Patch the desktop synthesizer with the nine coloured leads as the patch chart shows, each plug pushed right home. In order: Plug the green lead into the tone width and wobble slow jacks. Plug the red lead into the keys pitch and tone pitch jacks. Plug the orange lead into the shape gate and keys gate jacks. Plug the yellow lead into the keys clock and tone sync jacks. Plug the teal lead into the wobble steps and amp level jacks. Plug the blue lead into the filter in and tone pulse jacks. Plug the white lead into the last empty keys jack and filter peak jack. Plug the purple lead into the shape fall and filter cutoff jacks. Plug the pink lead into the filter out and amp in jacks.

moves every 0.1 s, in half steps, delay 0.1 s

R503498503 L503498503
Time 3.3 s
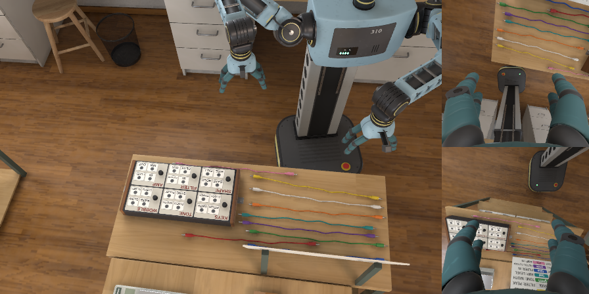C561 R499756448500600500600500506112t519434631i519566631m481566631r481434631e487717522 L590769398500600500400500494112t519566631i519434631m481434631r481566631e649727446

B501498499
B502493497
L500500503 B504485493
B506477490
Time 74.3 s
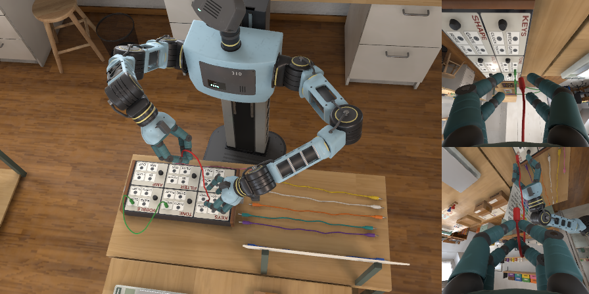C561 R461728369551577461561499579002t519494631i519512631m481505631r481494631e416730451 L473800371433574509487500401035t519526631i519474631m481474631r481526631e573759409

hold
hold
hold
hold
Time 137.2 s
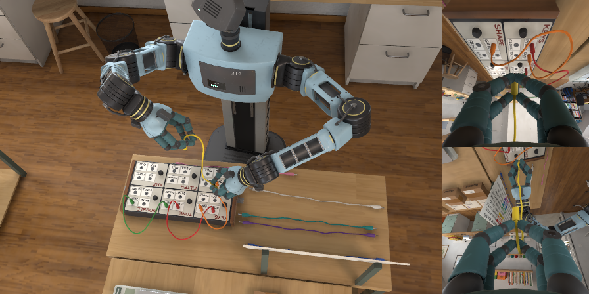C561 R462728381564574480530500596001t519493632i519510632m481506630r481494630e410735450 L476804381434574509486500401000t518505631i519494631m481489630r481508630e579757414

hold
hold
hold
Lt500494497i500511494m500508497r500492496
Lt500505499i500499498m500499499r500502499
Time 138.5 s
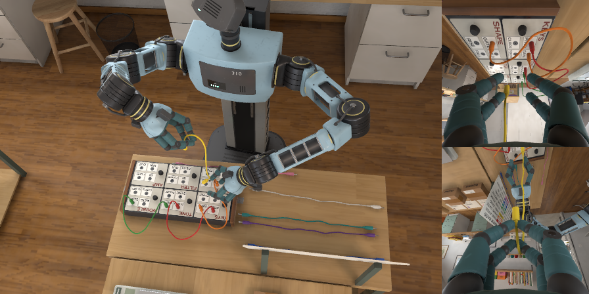C561 R462728381564574480530500596001t519493632i519510632m481506630r481494630e411734450 L476804380434574509487500401036t518526631i519474631m481474631r481526631e579756413

L489472503500498500500
L489470503
L490476505
hold
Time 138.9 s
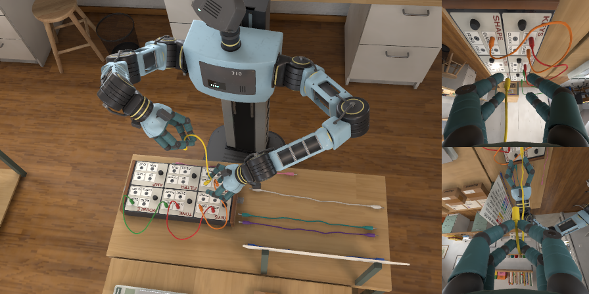C561 R462728381564574480530500596001t519493632i519510632m481506630r481494630e411734450 L474800381434574508488500401036t518526631i519474631m481474631r481526631e578755413

L497492503
hold
hold
hold
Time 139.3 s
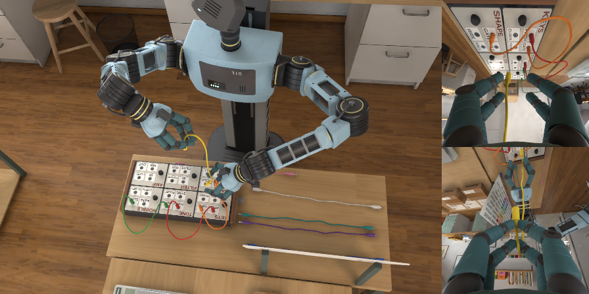C561 R462728381564574480530500596001t519493632i519510632m481506630r481494630e411734449 L474798381434574508488500401036t518526631i519474631m481474631r481526631e577754413

hold
hold
hold
hold
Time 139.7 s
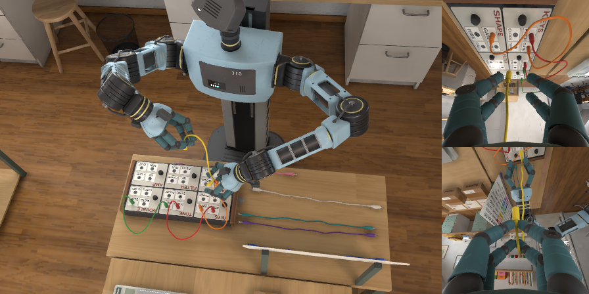C561 R462728381564574480530500596001t519493632i519510632m481506630r481494630e411734450 L474798381434574508488500401036t518526631i519474631m481474631r481526631e577754413

hold
hold
hold
hold
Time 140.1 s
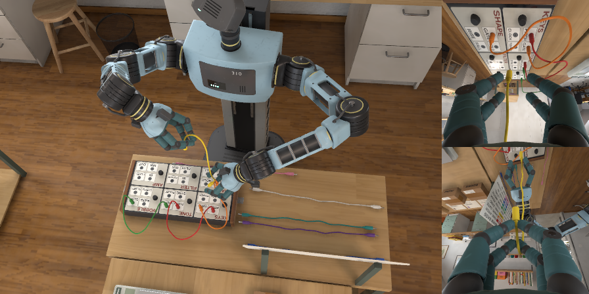C561 R462728381564574480530500596001t519493632i519510632m481506630r481494630e411734450 L474798381434574508488500401036t518526631i519474631m481474631r481526631e577754413

hold
hold
hold
hold
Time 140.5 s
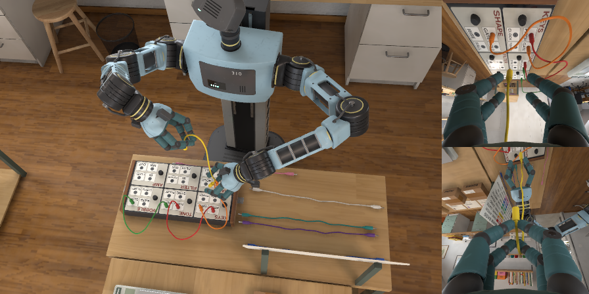C561 R462728381564574480530500596001t519493632i519510632m481506630r481494630e411734450 L474798381434574508488500401036t518526631i519474631m481474631r481526631e577754413

hold
hold
hold
hold
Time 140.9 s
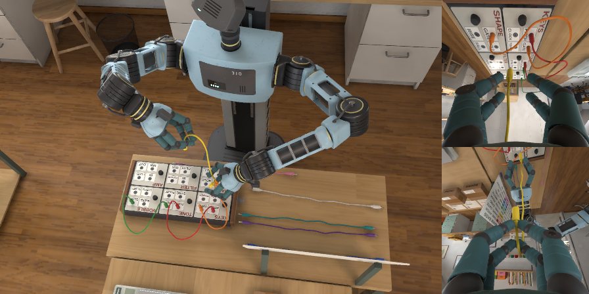C561 R462728381564574480530500596001t519493632i519510632m481506630r481494630e411734450 L474798381434574508488500401036t518526631i519474631m481474631r481526631e577754413

hold
hold
hold
hold
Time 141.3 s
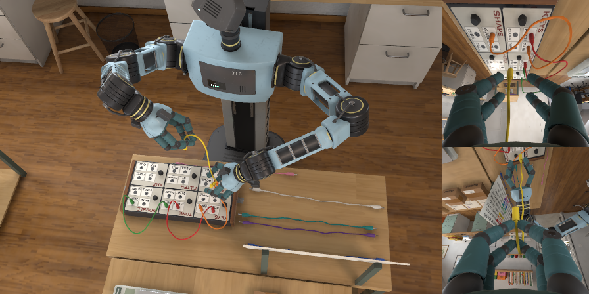C561 R462728381564574480530500596001t519493632i519510632m481506630r481494630e411734450 L474798381434574508488500401036t518526631i519474631m481474631r481526631e577754413

hold
hold
L501498511500500508500t500495500i500505500m500505500r500495500
L502498518501500517500
L504500520503500530500t500495500m500505500r500495500
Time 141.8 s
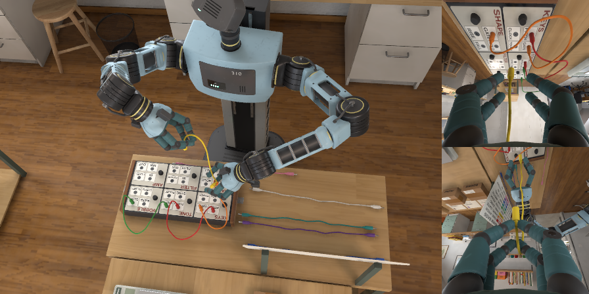C561 R462728381564574480530500596001t519493632i519510632m481506630r481494630e411734449 L474798382431572508488500401029t518522631i519477631m481477631r481523631e579756414

L505500515505502537500i500503499m500503499r500496499
L503498508505502539500t500495499i500508498m500508498r500491498
L502498504505502539500t500498499i500503499m500503499r500497499
L501498501504500534500t500501500i500500501m500499501r500501501
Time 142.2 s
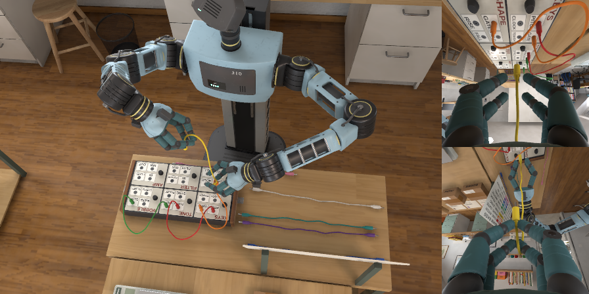C561 R463728381564574480530500596001t519493632i519510632m481506630r481494630e411734450 L474798383419558510487499401020t518518631i519482630m481482630r481517630e584761415

L501500501503500527500
L500500503502500515500
L500500503
hold
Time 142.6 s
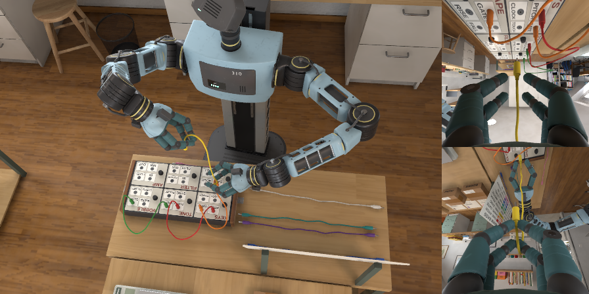C561 R463728381564574480530500596001t519493632i519510632m481506630r481494630e411734449 L474798383412546511487499401024t518520631i519480631m481480631r481520631e588768417

hold
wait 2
L501498501500500503500t500496500i500505500m500505500r500494500
L504498498
Lt500496500i500505500m500505500r500494500
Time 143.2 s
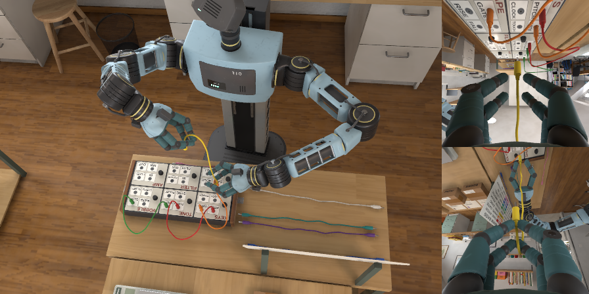C561 R462728381564574480530500596001t519493632i519510632m481506630r481494630e411734449 L474798383411545512487500401020t518518631i519482631m481482631r481517631e588769417

L503500500t500496500i500505500m500505500r500494500
Lt500496500i500505500m500505500r500494500
Lt500496500i500505500m500505500r500494500
Lt500496500i500505500m500505500r500494500
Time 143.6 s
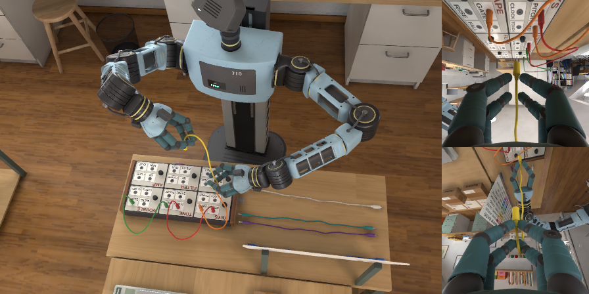C561 R462728381564574480530500596001t519493632i519510632m481506630r481494630e411734449 L475798383411544512487500401009t518513631i519488631m481488631r481510631e589769417

Lt500496500i500505500m500505500r500494500
Lt500496500i500505500m500505500
Lt500499500i500502499m500501499r500498499
Lt500497498i500507496m500506497r500494496
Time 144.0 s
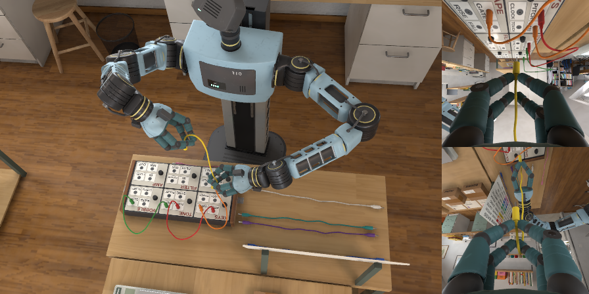C561 R462728381564574480530500596001t519493632i519510632m481506630r481494630e411734449 L475798383411544512487500401003t518511631i519491632m481492632r481506632e589769417

Lt500492497i500513494m500512495r500487494
Lt500490496i500515493m500515494r500485493
Lm500514494
R496512504500504500500 L497500503501496496500
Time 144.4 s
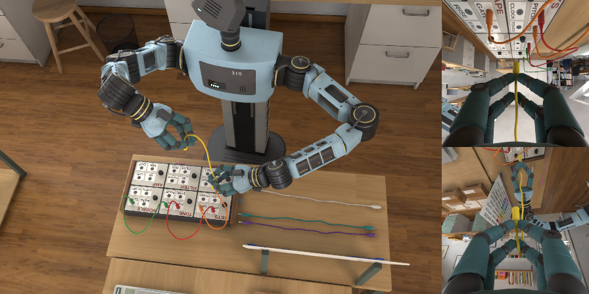C561 R462728381564574480530500596001t519493632i519510632m481506630r481494630e411734449 L475798383411544512487499401001t518510631i519492631m481493631r481504631e589769417

R487534505500508500500 L494502503501492490500
R478564507500516500500e419530521 L490506502502488483500
R466594507500522500500e398542532 L486510501502482477500
R461616510499526499500e392552542 L484512499503478470500
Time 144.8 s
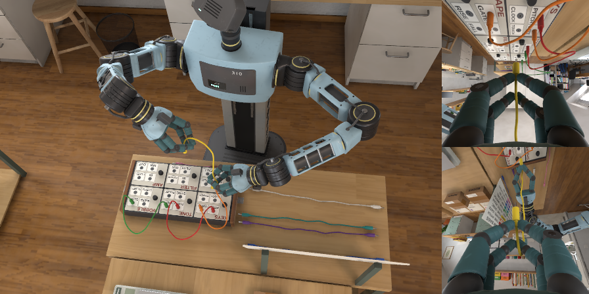C561 R461734380562575476535500594001t519493632i519510632m481506630r481494630e404737451 L474799383413549508491501400001t518509631i519492631m481493631r481504631e588767417

R457632512501530499500e396558546 L483512501501474466500e464428495
R457640512501530499500e407558548 L483514498503472464500e454420494
R457642512501532499500e420556549 L483514498501472463500
R457642512500532500500e432554549 L486518498501474463500
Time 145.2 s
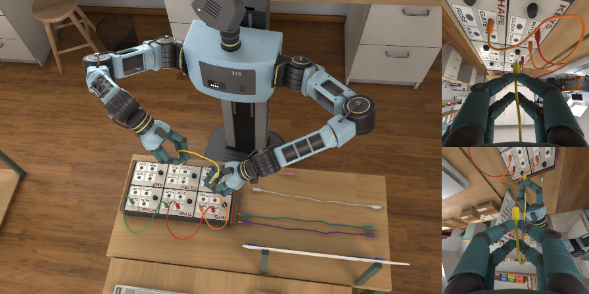C561 R453759381557574465552500585001t519493632i519510632m481506630r481494630e383748460 L471802382425566496508503400001t518509631i519492631m481493631r481504631e581754416

R457640512500532500500e443550548 L486522498501474466500t500492497i500513495m500512495r500488495
R458636510500530500500e452548543 L490536499501478472500t500493497i500511495m500510495r500490495
R462626509500528500500e462540539 L493554499501484482500t500496498i500507497m500506497r500493497
R468610509501524501500e473532530 L497564500499492489500
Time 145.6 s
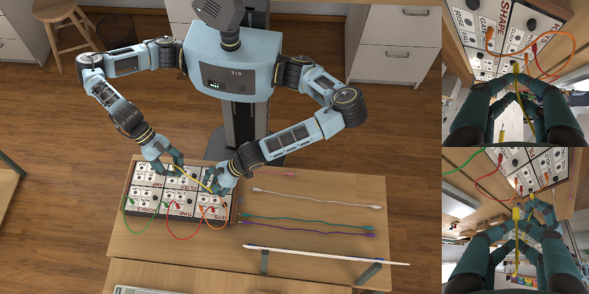C561 R446779382551574456565500576001t519493632i519510632m481506630r481494630e376754467 L469807381437577489520502402001t518510631i519492631m481493631r481504631e574746415

R476588508501520501500 L500562500
R486560506501514501500 L503548503t500495499
R493532505 L502528504
hold
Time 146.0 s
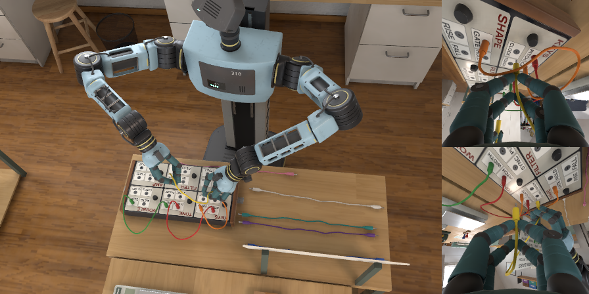C561 R442793383546574451573500568001t519493632i519510632m481506630r481494630e372759471 L469817381440579487522501402002t518510631i519492631m481492631r481504631e569745413

hold
hold
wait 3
R501498501 L504500501
hold
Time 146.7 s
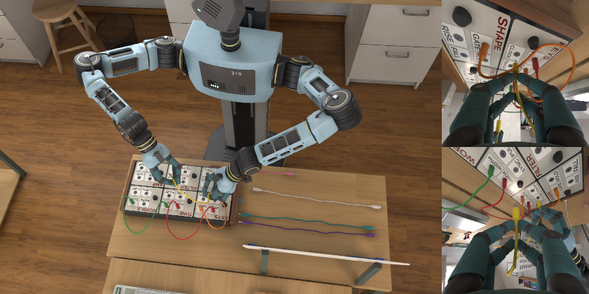C561 R442794383545574451574500568001t519493632i519510632m481506630r481494630e372759471 L469817381440579487522501402002t518510631i519492631m481492631r481504631e569745413

hold
hold
hold
L500500503500500494500
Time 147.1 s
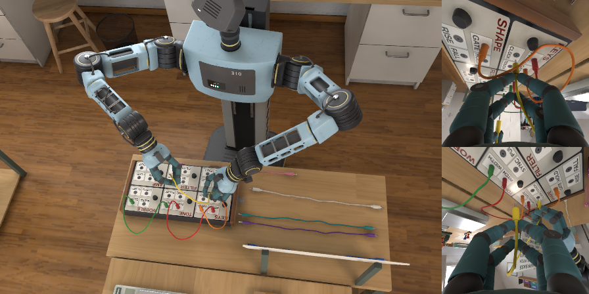C561 R442794383545574451574500568001t519493632i519510632m481506630r481494630e372759471 L469817381440579487522501402002t518510631i519492631m481492631r481504631e569746413

L499500501501500490500
L499502501499500486500
L497502503499500486500
L497504503498500485500
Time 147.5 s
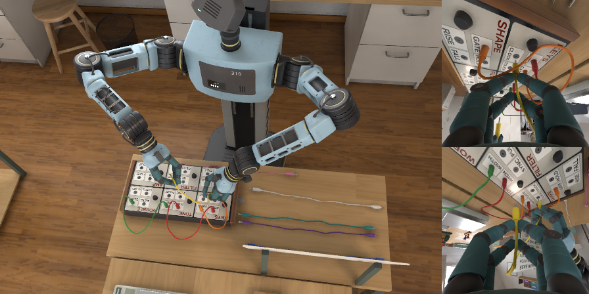C561 R442794383545574451574500568001t519493632i519510632m481506630r481494630e372759471 L469818381445582488522500402002t518510631i519492631m481492631r481504631e567745413

L497504503499500486500
L499508501499500489500
L500512500
L501510501
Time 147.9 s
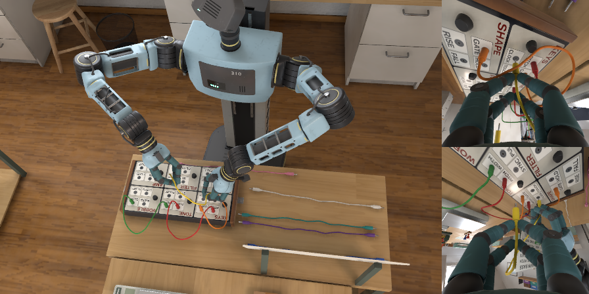C561 R442794383545574451574500568001t519493632i519510632m481506630r481494630e372759471 L469819381451586487522498402002t518510631i519492631m481492631r481504631e562742413

hold
hold
hold
L500508503
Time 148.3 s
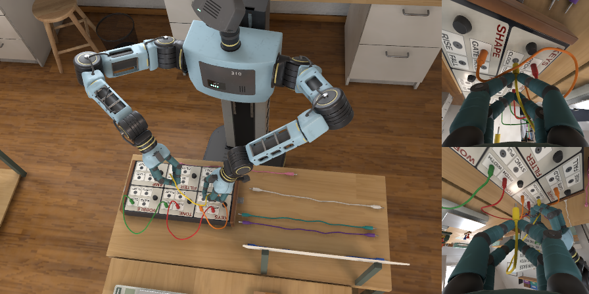C561 R442794383545574451574500568001t519493632i519510632m481506630r481494630e372759471 L469820381451586487522498402002t518510631i519492631m481492631r481504631e562743412

L500514503
L501522501
L501526501t500495497i500509496m500508496r500492496
L500528500t500494497i500510496m500510496r500491495e495520487
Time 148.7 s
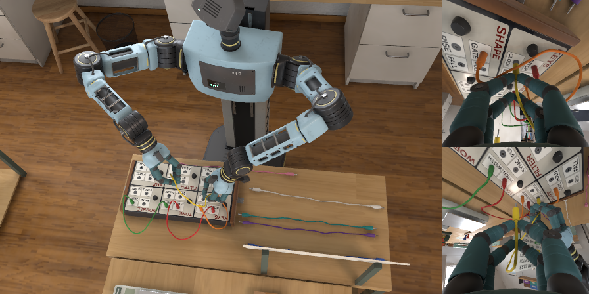C561 R442794383545574451574500568001t519493632i519510632m481506630r481494630e372759471 L469822381451586487522498402002t518510631i519492631m481492631r481504631e561743412

L499528501t500493497i500512495m500511495r500489495e498522487
R501500499 Lt501494498i500509497m500509496r500491496e499520489
L500520500
hold
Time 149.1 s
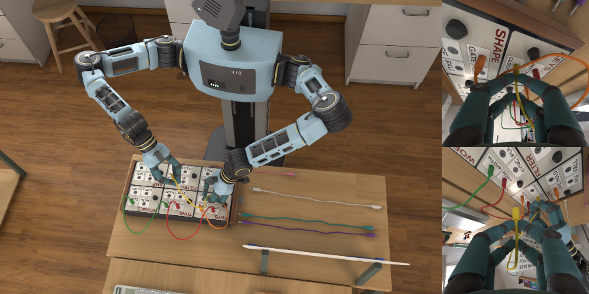C561 R442794383545574451574500568001t519493632i519510632m481506630r481494630e372759471 L469824381451586487522498402001t518510631i519493631m481492631r481504631e562745411

Li500509497
L500516500
hold
L501510501t500496499i500506498m500506497r500494497
L503498503t500506500i500495500m500495499r500507499
L509480505t500516501i500482501m500482500r500521500
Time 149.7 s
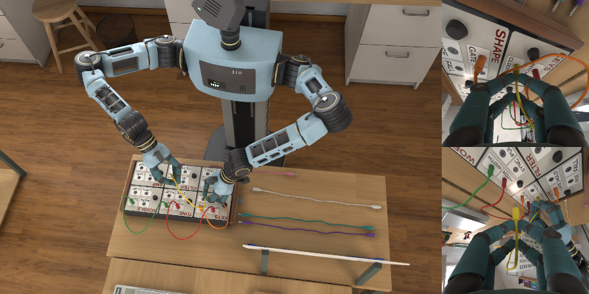C561 R442794383545574451574500568001t519493632i519510632m481506630r481494630e372759471 L469824381452587487522498402002t518510631i519492630m481492631r481504631e562745411

L517458508t501519500i500478500m500479500r500525500
R502506504 L530428511t501515500i500478500
R502524507500500500500 L542404516t500507500i500482499
R503548506 L545386516t500502500i500487499m500496500
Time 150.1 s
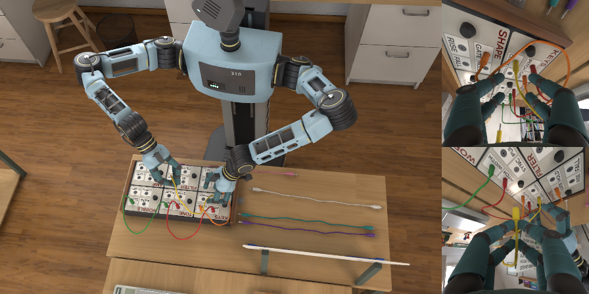C561 R442795383545574451574500568001t519493632i519510632m481506630r481494630e372759471 L473815382451586487522498403044t519530631i519470631m481472631r481528631e568743414

R503570503501500499500 L540374512500500500500i500492500
R501584501 L534370507i500502501
R501588501 L530372503501502499500i500506501
R500580503e498520496 L542392495501504496500
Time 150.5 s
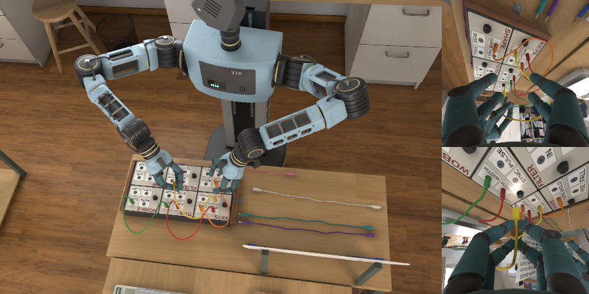C561 R442806383546574451574499568001t519493632i519510632m481506630r481494630e371763471 L478797383451586487522498403049t519530631i519465631m481471631r481530631e575740419

R500566503 L567422488501506493500e534498525
R500546503 L598458481501508490500e549512526
L621486474501510487500
R503510503 L632512474502512486500
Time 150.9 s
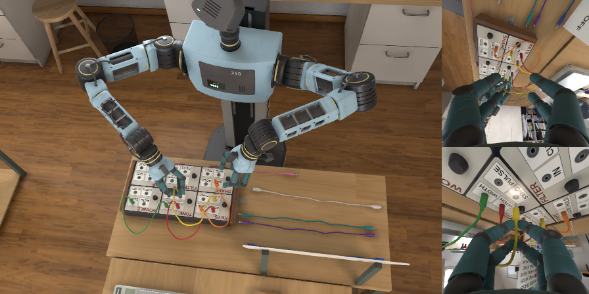C561 R442816383546574451573499568001t519493632i519510632m481506630r481494630e371766470 L489785381454588488519497402045t519530631i519469631m481470631r481530631e581740424

L636530472502512486500
L633542472502512486500
L633546472502512486500
L633548472501512484500
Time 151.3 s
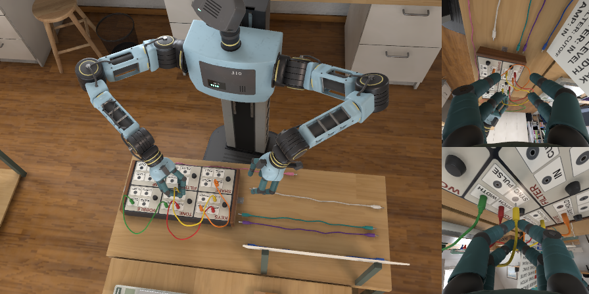C561 R442817383546574451573499568001t519493632i519510632m481506630r481494630e371766470 L514790376460591493511497401044t519530631i519469631m481470631r481530631e594750429

L633550472502512483500
L635550474502510483500
L635550474502510483500
L633550472501510484500
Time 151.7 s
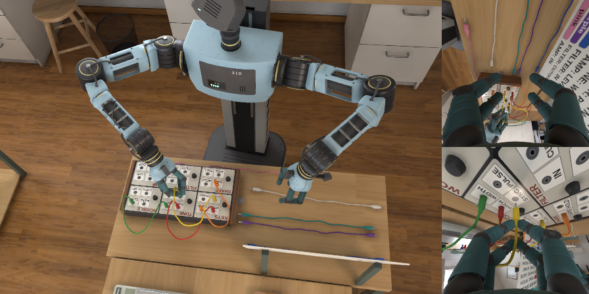C561 R442817383546574451573499568001t519493632i519510632m481506630r481494630e371766470 L533797372466594495505497400044t519530631i519469631m481470631r481530631e600756432

L635550471501512484500
L633550472501512484500
L635550474501512484500
L635550474501512484500
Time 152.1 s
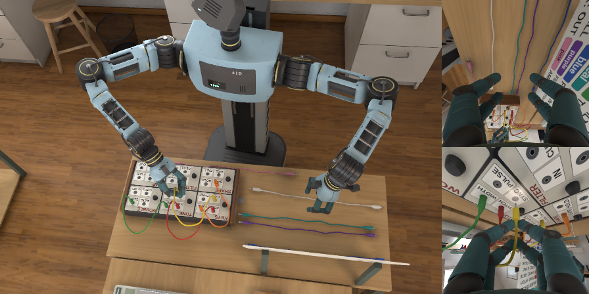C561 R442817383546574451574499568001t519493632i519510632m481506630r481494630e371766470 L555805367473596498499497400044t519530631i519469631m481470631r481530631e604763436

L635550474502510483500
L633550472502510483500
L633550472501510484500
L628552476501510484500
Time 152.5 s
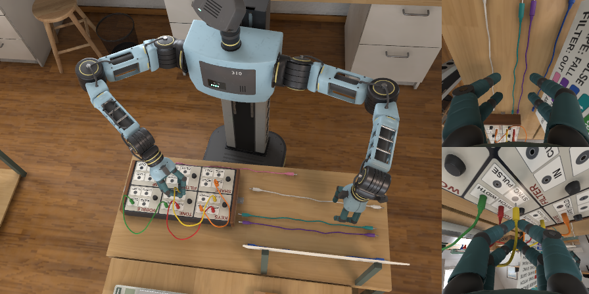C561 R442817383546574451574499568001t519493632i519510632m481506630r481494630e371766470 L579815362481598501491499400044t519530631i519469631m481470631r481530631e605766437

L617558479501510487500
L598568484499506489500
L579578488498504493500
L559578492
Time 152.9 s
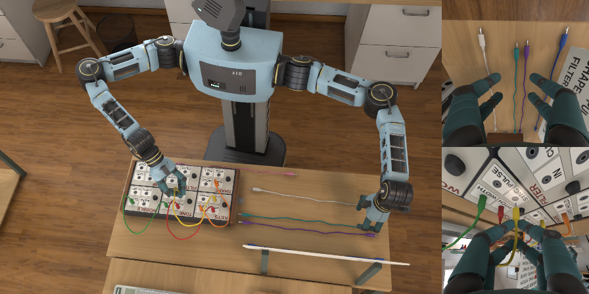C561 R443817383546574451574499568001t519493632i519510632m481506630r481494630e371766470 L597825359486599502487500401044t519530631i519470631m481470631r481530631e604768434

L544570497e495522487
L530550500e497520492
L517528502
hold
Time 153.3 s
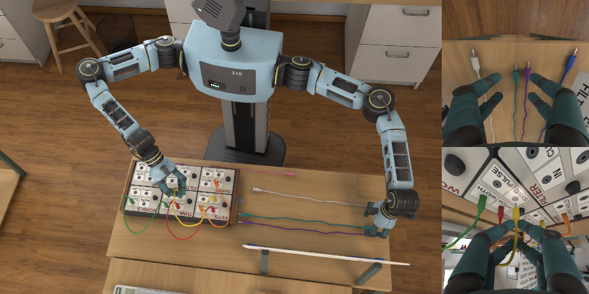C561 R443817383546574451574499568001t519493632i519510632m481506630r481494630e371766470 L603835358487599502487500401044t519530631i519470631m481470631r481530631e603771433

hold
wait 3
R497500503 L497498503
hold
L494498503
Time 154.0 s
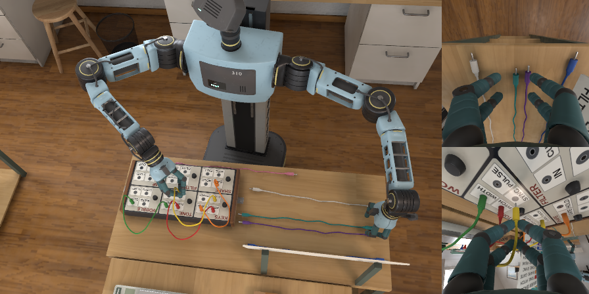C561 R442817383546574451574499568001t519493632i519510632m481506630r481494630e371766470 L603836358487599502487500401044t519530631i519470631m481470631r481530631e603771433

hold
L497498503
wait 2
R496502504
R496506504500500503500
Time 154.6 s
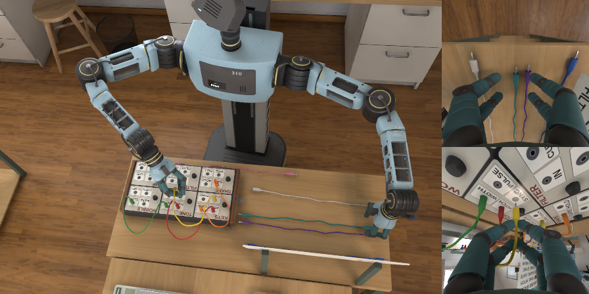C561 R442817383546574451574499568001t519493632i519510632m481506630r481494630e371766470 L602836358487599502487500401044t519530631i519470631m481470631r481530631e603771433

R496512504
R499514504
R499510504
hold
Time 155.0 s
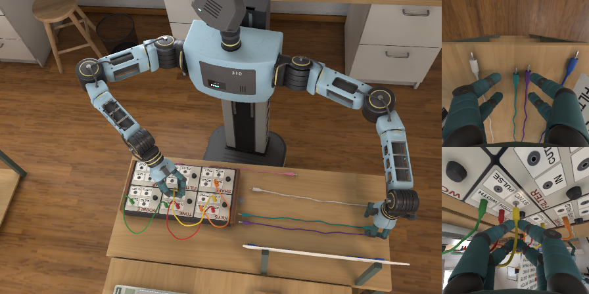C561 R442819383545575451573500568001t519493632i519510632m481506630r481494630e371767470 L602836358487599502487500401044t519530631i519470631m481470631r481530631e603771433

hold
hold
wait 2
Lt500496501i500502501
Lt500497502
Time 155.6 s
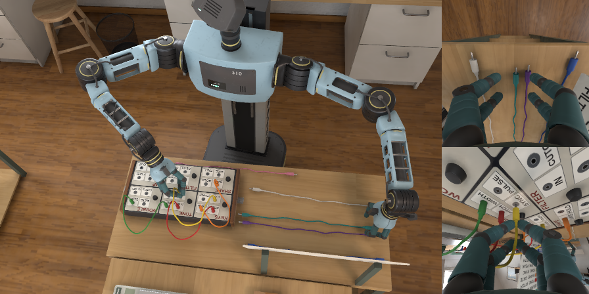C561 R442820383545575451574500568001t519493632i519510632m481506630r481494630e371767470 L602836358487599502487500401044t519530631i519470631m481470631r481530631e603771433

Lt500497501i500503501
Lt500495500i500504500
Lt500494500i500504500
Lt500494500i500504500
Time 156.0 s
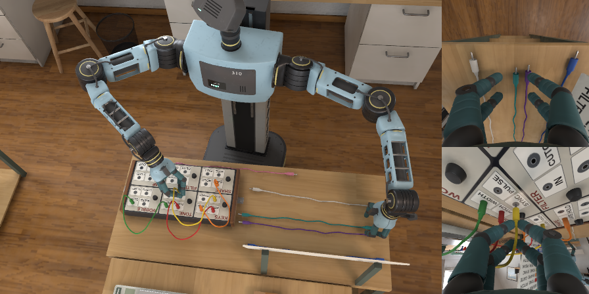C561 R442820383545575451574500568001t519493632i519510632m481506630r481494630e371767470 L602836358487599502487500401037t519526632i519472632m481470631r481530631e603771433

Lt500494500i500504500
Lt500494500i500504500
Lt500494499i500504500
Lt500493499i500504500
